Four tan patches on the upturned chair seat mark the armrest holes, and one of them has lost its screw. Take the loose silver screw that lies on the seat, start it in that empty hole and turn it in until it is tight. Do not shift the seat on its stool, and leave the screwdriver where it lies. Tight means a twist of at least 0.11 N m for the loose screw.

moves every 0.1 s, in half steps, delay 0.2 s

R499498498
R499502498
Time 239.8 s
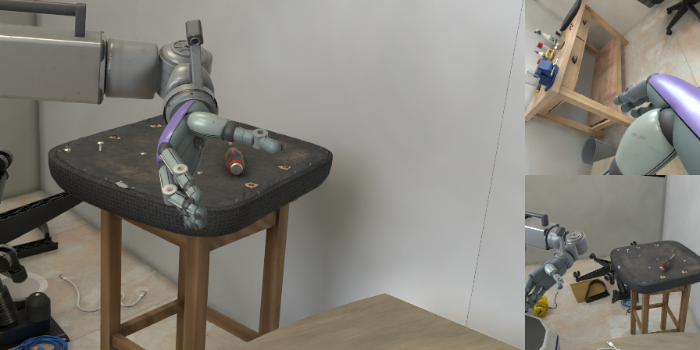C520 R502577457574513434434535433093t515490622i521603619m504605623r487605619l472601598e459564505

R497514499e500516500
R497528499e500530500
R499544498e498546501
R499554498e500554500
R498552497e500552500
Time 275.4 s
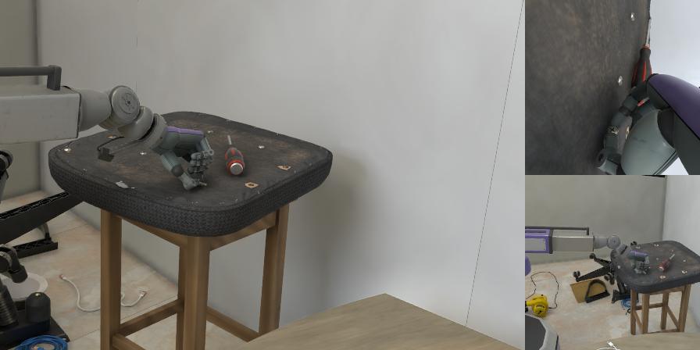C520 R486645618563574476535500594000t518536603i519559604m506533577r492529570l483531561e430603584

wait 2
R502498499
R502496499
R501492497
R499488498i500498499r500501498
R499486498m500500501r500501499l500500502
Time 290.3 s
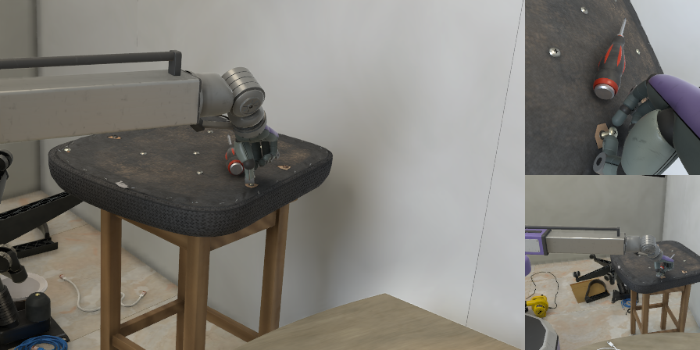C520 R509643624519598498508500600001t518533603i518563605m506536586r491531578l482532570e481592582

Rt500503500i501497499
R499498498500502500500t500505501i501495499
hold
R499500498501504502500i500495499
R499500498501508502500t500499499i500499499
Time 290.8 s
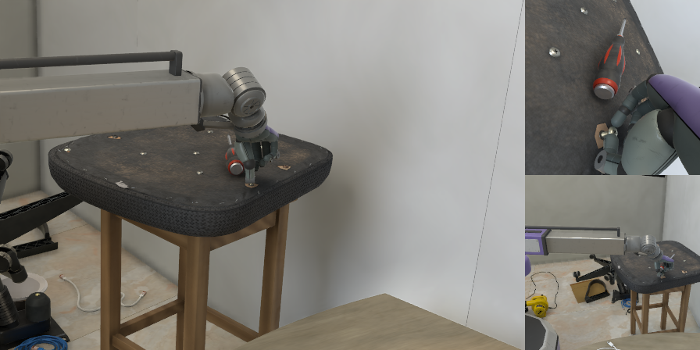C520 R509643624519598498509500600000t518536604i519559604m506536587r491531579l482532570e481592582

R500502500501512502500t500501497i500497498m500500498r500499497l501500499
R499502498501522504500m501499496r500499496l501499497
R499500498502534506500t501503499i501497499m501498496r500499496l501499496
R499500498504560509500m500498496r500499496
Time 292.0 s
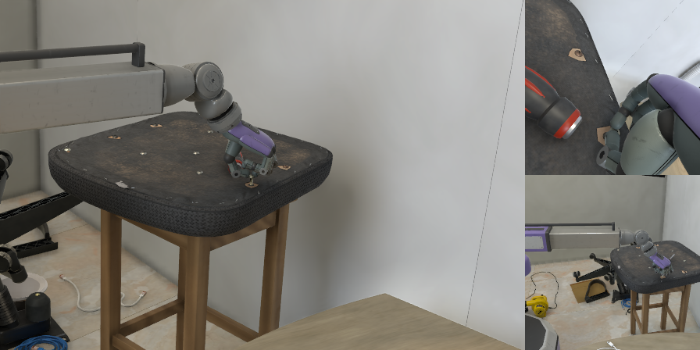C520 R508643624500599511600500500000t518538603i520557603m507534579r492530572l483531564e462593597

R497502495509558496500
hold
hold
hold
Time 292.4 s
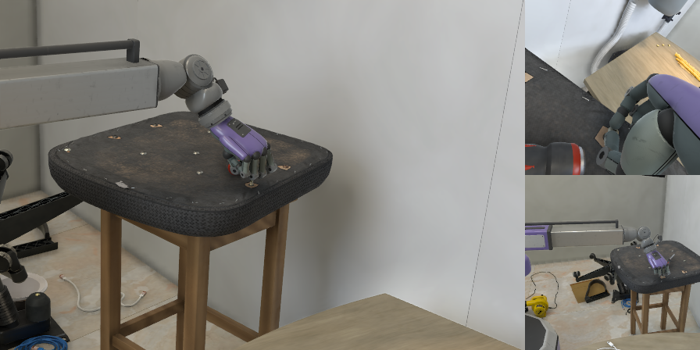C520 R508643624509598517590500456000t518538603i520557603m507534579r492530572l483531564e460594606

R497504495500498500500t500502499i500498499r500500499
R497502495498494501500t500499500i500499500r500500501
R497502495497486502500i500501500r499500500
R499502496495474503500r500500499
R499502496492450503500t500499500i500502501r500500499
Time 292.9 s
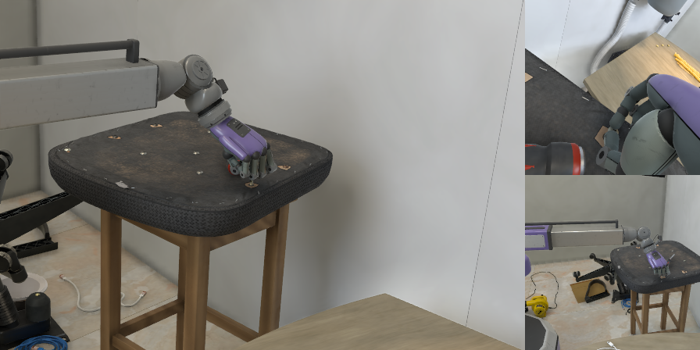C520 R508643624508598517591500458000t519537603i520557603m507534579r492530573l483531564e460593605

R501500497487424502500t500498500i500502501
R502500499481398501500t500494501i500505502
R501500502477382498500t500496500i500506502
R501498502477374491500i499505502
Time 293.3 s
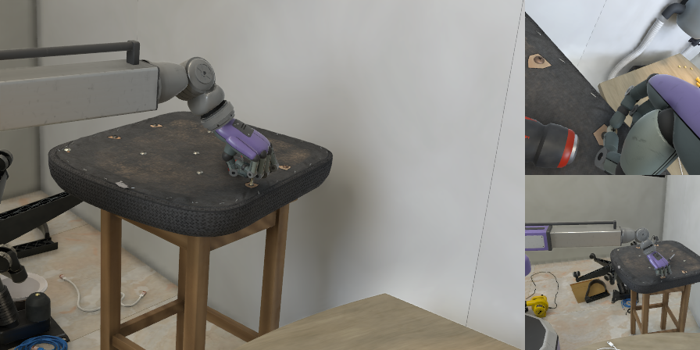C520 R508643623501599511600500495000t519536603i520559603m507534579r492530573l483531564e462593597

R500496500479372487500t499501500
R502496499483372482500t499501500i499500500m500501503r500500502l500500502
R502496499488374482500m500501505r500501503l500500503
R500494500492392481500i499499499m500502506l500500504
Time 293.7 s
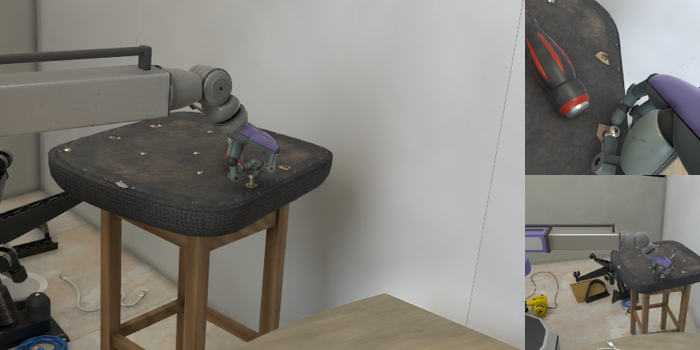C520 R509644623503600496571501570001t518533603i520564605m507534579r492530573l483531564e471592586

R500494500497416485500r499501503
R498496501501450490500t500500501l500501503
Rm500501501
Rr500500501l500501502
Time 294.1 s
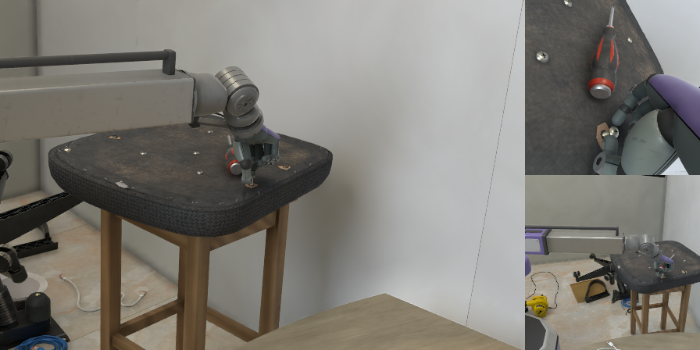C520 R509643624519598498510500600001t518533604i518563604m507536586r491531577l483531568e480592582

hold
Rl500501502
Rt500503500i500497500
Rt499505500i500496500
R499498498498502501500t500505500i501496500
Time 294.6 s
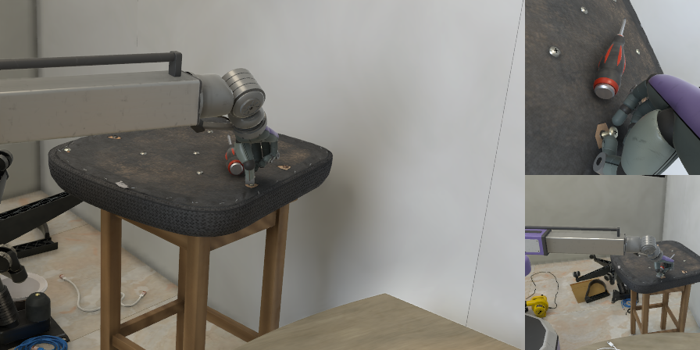C520 R510643624519598499508500600001t518533604i518563604m507537586r491531579l482532570e481592582

R499498498499504503500i501495499
R499498498501508502500t500499499i500498499r500500499
R499500498501512502500t500501497i500496497m500499498r500499497l501500498
R499500498501520504500i500497498m500498496r500499496l501499497
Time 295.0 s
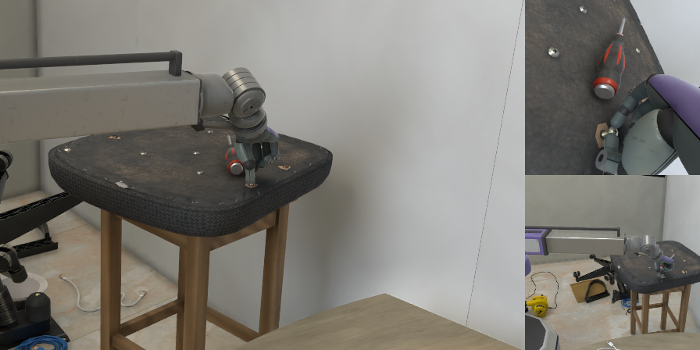C520 R509643624518598498511500599000t517536605i519559604m507537586r491531579l482532570e480592582

R499500498502534506500t501504498i501496498m500498496r500499496l501499496
R499500498504560509500m500498496r500499496l501499497
R498500497508592516500m500499497r500499496l501500498
R498502497512616518500m500499497l501500498
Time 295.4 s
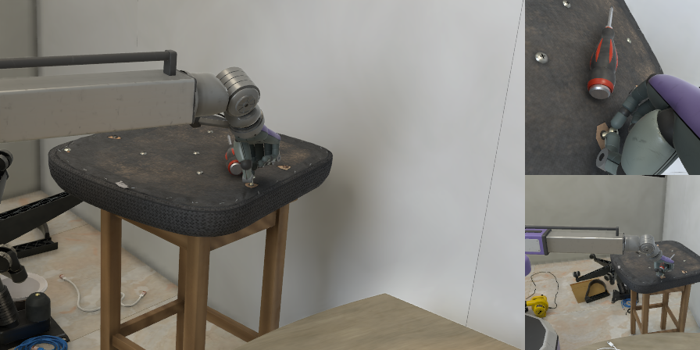C520 R509643623513599496534500594000t517537602i519557603m507535582r491530575l483531566e477592583

R499502496517626518500i500497499r500500497
R499502496521628513500
R498502494522628507500
R497502495523628502500
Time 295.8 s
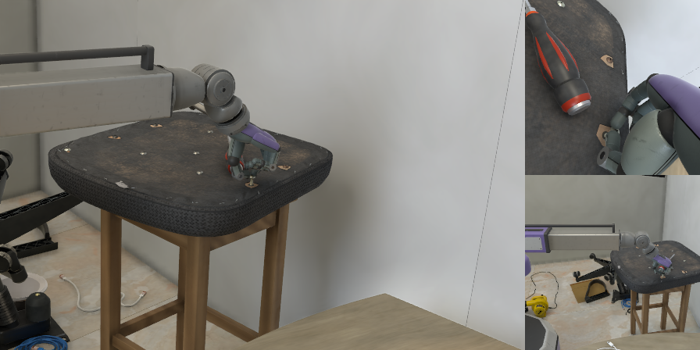C520 R508643624498600502591501542000t518538602i519557603m507534579r492530572l483531564e466592591

R494504494524628496500
R495502496518602495500
R497502495509558496500
hold
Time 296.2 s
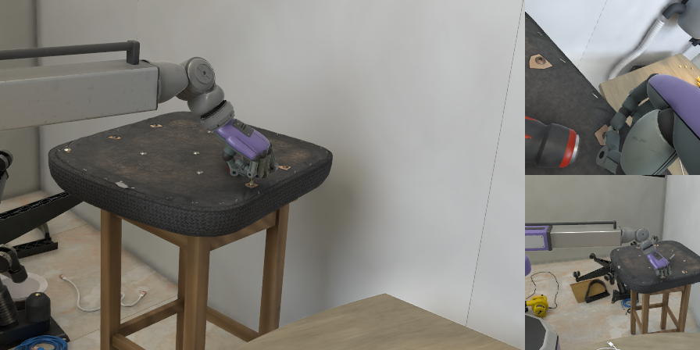C520 R508643624508598517591500459000t518538603i519557603m507534579r492530572l483531564e460594604

hold
hold
R499502498500496500500i500498499
R499502498498492501500t500500501i500499500r500500499
R499502498497486502500t500499500i500501500r500500501
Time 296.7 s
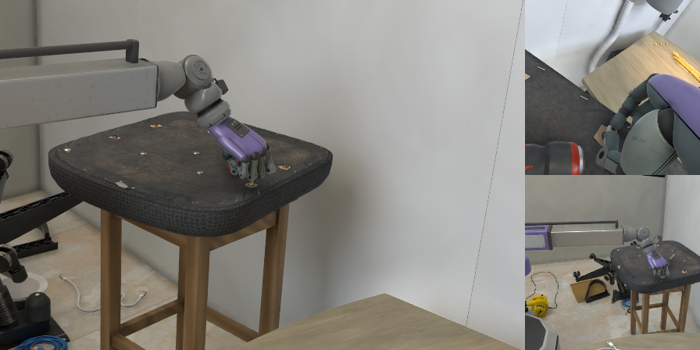C520 R508643624509598517589500455000t519538603i519557603m507534579r492530572l483531564e459594606

R499502498495476503500r499500500
R502502499491450504500t500498500i500502500r500500499
R502500499485422503500t500498501r500500499
R502498499481396501500t500495501i499505502
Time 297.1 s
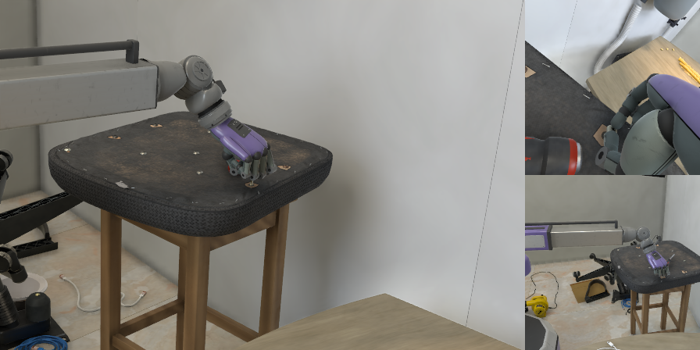C520 R508644623504599515596500472000t519537603i519558602m507534579r491530573l483531564e460593602

R500498500479380497500t500496500
R503498501478374493500t500498499i499504502
R501498502479372487500i499503501
R501496502483372482500t500501500
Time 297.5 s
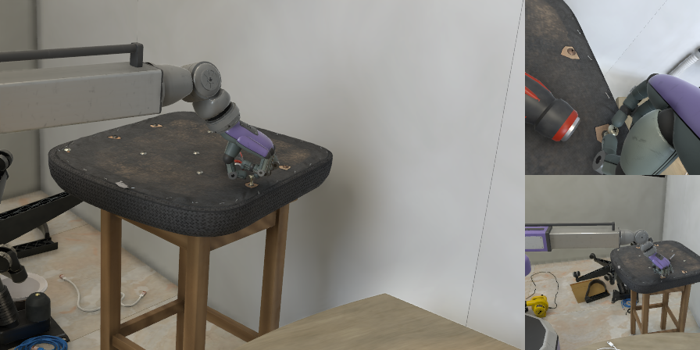C520 R508644623499600503594500535000t519532603i519562604m507534579r492530573l483531564e466593591

R500494500487374480500i500500501m500501503r500500502l500500502
R500494500492392481500t499500501i500499500r500501503l500500504
R500496500497414485500m500501505
R498496501501450490500r500501503
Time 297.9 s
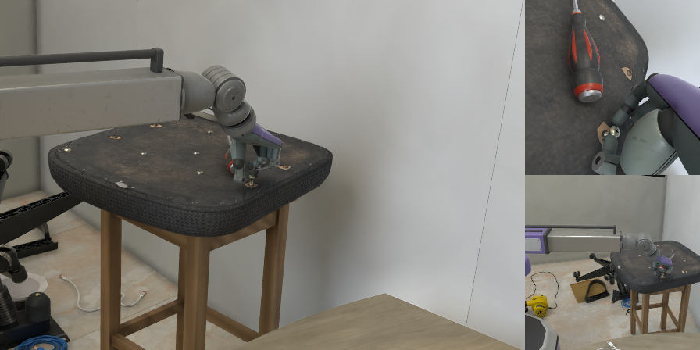C520 R509644623512599494537501593001t519533603i518564605m507534580r492530574l483531565e477592583

R500496500501478497500m499501503l500501503
Rm499501502
Rm500501502
R499498498m500501502l500501502
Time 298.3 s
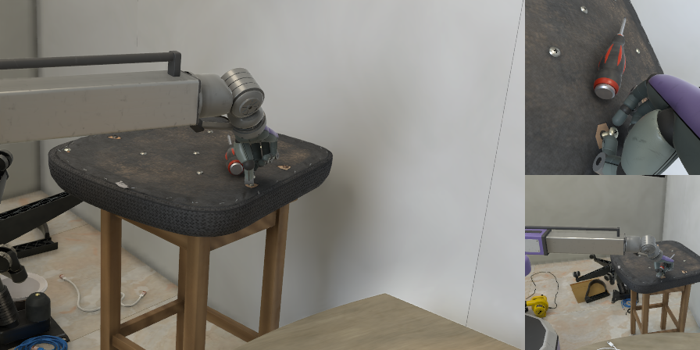C520 R509643624519598498508500600001t518533604i518563604m506535585r492531578l483531569e481592582

hold
Rt499502500i500499500
Rt500505500i501496499
R499498498500502500500t500505500
R499498498500504500500i501496499
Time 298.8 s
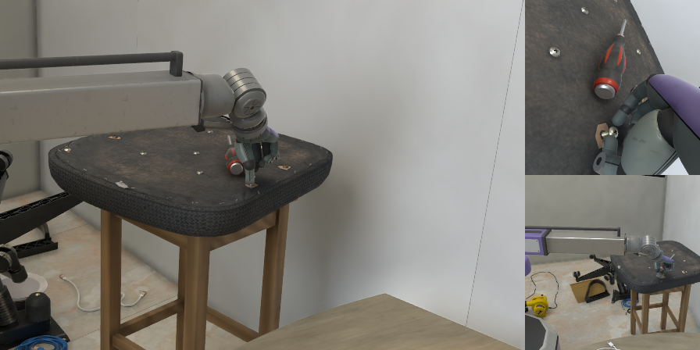C520 R510643624518598498508500600000t517535604i518562604m506536587r492531578l482532570e481592582

R499498498500506500500t500497500i500496500
R497500499501508502500t500500498i500498499m500500499
R499500498502514503500t500502498i500498499m500499497r500499497l500500498
R501500497502528506500t500504498i500497498m500498496r500499496l501499497
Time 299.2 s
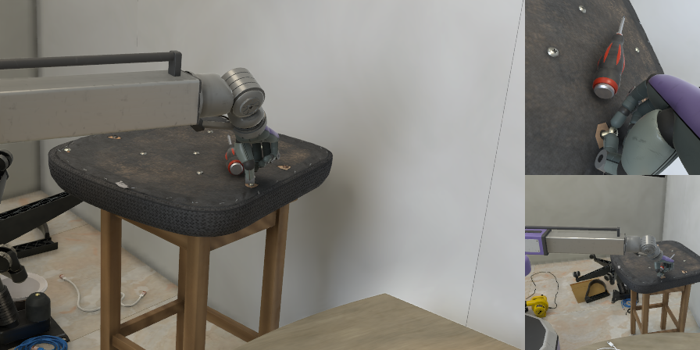C520 R509644624517598498513500599000t518535603i519559604m506536586r492531578l482532570e480592582

R501498497503546508500m500498496r500499496l501499496
R499500498506578513500i500496499m500499496r500499496l501499497
R499500496509606518500m500499496r500499496l501500497
R498502497515622519500t500503499r500499496
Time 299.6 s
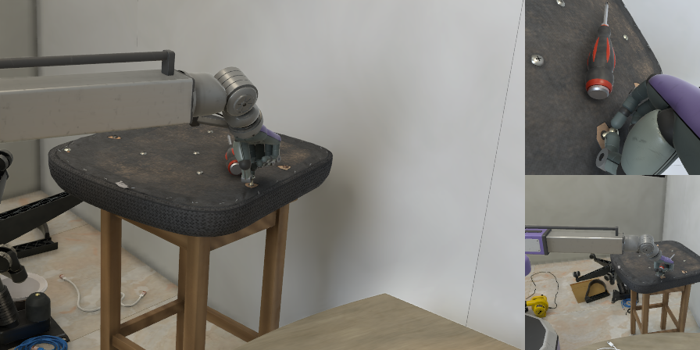C520 R509644623511599495541500591000t517537602i519558603m506534582r492530574l483531566e475592584

R498502494519626514500i501497499m500500498
R497504495521626510500r500500498
R497504495522626504500
R495504496524626501500
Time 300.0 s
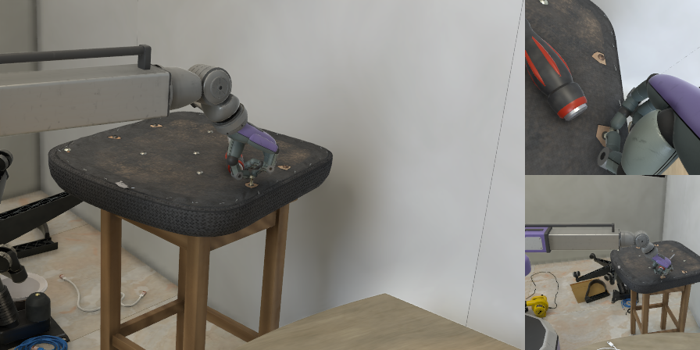C520 R508644623498600507598500521000t517538602i520557603m506534579r492529571l483531563e465592592

R495502496521620496500
R495502496514580496500
R498502497505538497500
hold
